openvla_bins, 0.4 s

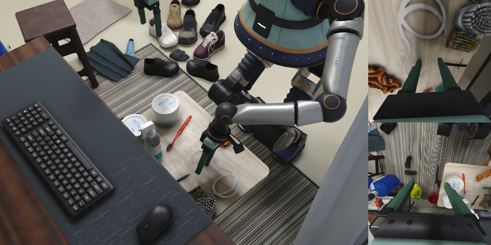R -113 -327 1359, 4 60 80, 63 60 -49, 80. L 61 143 1297, -27 74 62, -53 42 -74, 43. Camera 1750, -4 -60 -80

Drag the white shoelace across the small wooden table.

128 128 128 128 128 128 255 125 116 119 125 145 143 130
